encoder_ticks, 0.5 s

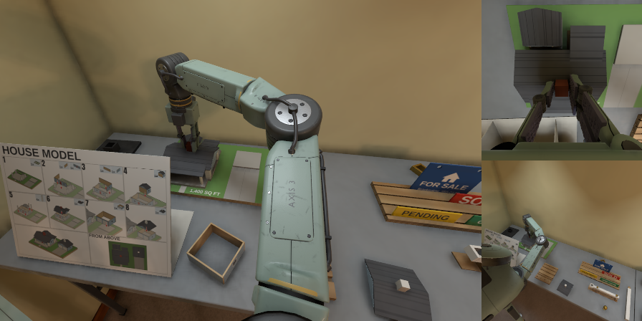R joints -9 108 -94 69 -72 92 63, 670 432 887, 0 1 -100, 26 -97 0, 28. Torso joints 581. Base. Camera 232 35 1317, 67 31 -67, 42 -91 0
1950,3277,973,2839,1232,3094,2765,28,581,0,0,2048

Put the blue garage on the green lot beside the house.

1950,3289,982,2832,1241,3107,2761,34,581,0,0,2048
